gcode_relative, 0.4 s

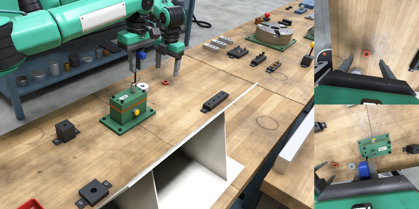R 592 198 169, 0 0 -100, -29 -96 0, 17. L 604 419 67, 0 0 -100, 97 -23 0, 80. Camera 985 -468 580, -34 74 -58, 88 46 7

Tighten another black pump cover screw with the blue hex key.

T1 G91 G1 X-0.4 Y0.3 Z-0.1 A-0.2 B0.1 C43.8 S0.0
